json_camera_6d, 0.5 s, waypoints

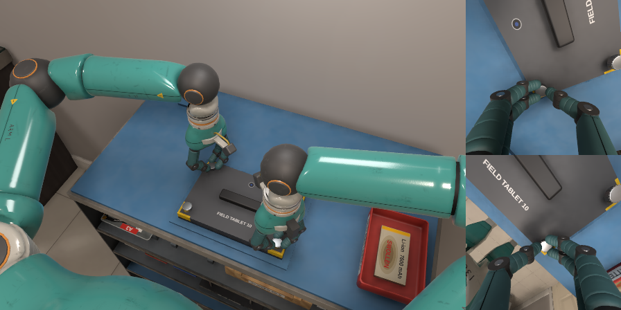R 82 165 689, 3 62 79, 88 -39 27, 6, tips 0 -11 144, 12 11 146, -12 13 146. L -50 20 807, 4 61 79, -77 52 -36, 6, tips 0 12 144, 12 -12 146, -12 -11 146. Base. Camera 700, -4 -61 -79
{"right": {"position": [0.082, 0.165, 0.689], "rotation": [-0.467, -0.685, 0.559, 0.883, -0.385, 0.267], "gripper": 0.006, "thumb": [0.000, -0.011, 0.144], "index": [0.012, 0.011, 0.146], "middle": [-0.012, 0.013, 0.146]}, "left": {"position": [-0.050, 0.020, 0.807], "rotation": [0.634, 0.598, -0.490, -0.772, 0.522, -0.363], "gripper": 0.006, "thumb": [0.000, 0.012, 0.144], "index": [0.012, -0.012, 0.146], "middle": [-0.012, -0.011, 0.146]}, "base": [0.000, 0.000, 0.000]}

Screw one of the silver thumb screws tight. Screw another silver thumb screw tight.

{"right": {"position": [0.082, 0.165, 0.690], "rotation": [-0.207, -0.766, 0.608, 0.978, -0.185, 0.098], "gripper": 0.000, "thumb": [0.000, 0.017, 0.127], "index": [0.012, -0.014, 0.133], "middle": [-0.012, -0.015, 0.132]}, "left": {"position": [-0.051, 0.020, 0.808], "rotation": [0.398, 0.721, -0.567, -0.917, 0.340, -0.211], "gripper": 0.000, "thumb": [0.000, -0.015, 0.128], "index": [0.012, 0.014, 0.133], "middle": [-0.012, 0.013, 0.133]}, "base": [0.000, 0.000, 0.000]}
